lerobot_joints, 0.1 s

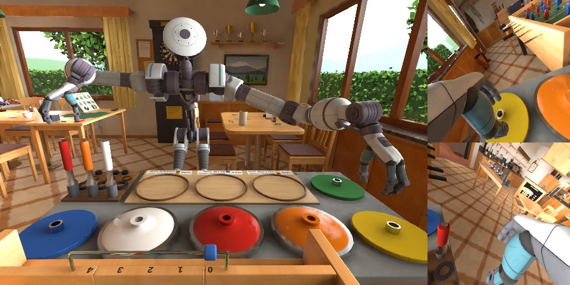R joints 100 101 -63 136 -119 92 -92, 491 -541 326, 0 0 -100, 59 -81 0, 84, tips 21 6 153, 30 110 154, 6 110 154. L joints 77 58 -28 65 56 -65 8, 839 705 174, -1 0 -100, -97 -25 1, 55, tips 21 -20 153, 30 -96 155, 6 -96 154. Torso joints 405. Base. Camera 1447 151 505, -96 2 -29, 1 100 1
{"right_j1.pos": 99.7, "right_j2.pos": 101.3, "right_j3.pos": -62.7, "right_j4.pos": 135.6, "right_j5.pos": -118.9, "right_j6.pos": 91.5, "right_j7.pos": -91.9, "right_grip.pos": 70, "right_thumb_x.pos": 21.4, "right_thumb_y.pos": 5.9, "right_thumb_z.pos": 153.1, "right_index_x.pos": 29.8, "right_index_y.pos": 110.0, "right_index_z.pos": 154.3, "right_middle_x.pos": 5.9, "right_middle_y.pos": 109.9, "right_middle_z.pos": 154.4, "left_j1.pos": 77.0, "left_j2.pos": 58.1, "left_j3.pos": -28.0, "left_j4.pos": 65.4, "left_j5.pos": 55.8, "left_j6.pos": -65.4, "left_j7.pos": 7.7, "left_grip.pos": 47, "left_thumb_x.pos": 21.3, "left_thumb_y.pos": -20.2, "left_thumb_z.pos": 153.4, "left_index_x.pos": 29.6, "left_index_y.pos": -96.1, "left_index_z.pos": 154.8, "left_middle_x.pos": 6.0, "left_middle_y.pos": -96.0, "left_middle_z.pos": 154.5, "t1.pos": 405.5, "forward.pos": 0.0, "left.pos": 0.0, "turn_left.pos": 0.0}

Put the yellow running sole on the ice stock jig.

{"right_j1.pos": 99.5, "right_j2.pos": 101.3, "right_j3.pos": -62.7, "right_j4.pos": 135.7, "right_j5.pos": -119.1, "right_j6.pos": 92.2, "right_j7.pos": -91.3, "right_grip.pos": 70, "right_thumb_x.pos": 21.6, "right_thumb_y.pos": 6.0, "right_thumb_z.pos": 153.7, "right_index_x.pos": 29.8, "right_index_y.pos": 110.1, "right_index_z.pos": 154.1, "right_middle_x.pos": 5.9, "right_middle_y.pos": 110.1, "right_middle_z.pos": 154.5, "left_j1.pos": 80.6, "left_j2.pos": 53.8, "left_j3.pos": -28.8, "left_j4.pos": 53.9, "left_j5.pos": 54.2, "left_j6.pos": -61.1, "left_j7.pos": 1.9, "left_grip.pos": 47, "left_thumb_x.pos": 21.2, "left_thumb_y.pos": -20.2, "left_thumb_z.pos": 153.4, "left_index_x.pos": 29.6, "left_index_y.pos": -96.2, "left_index_z.pos": 154.8, "left_middle_x.pos": 6.0, "left_middle_y.pos": -96.1, "left_middle_z.pos": 154.5, "t1.pos": 405.4, "forward.pos": 0.0, "left.pos": 0.0, "turn_left.pos": 0.0}
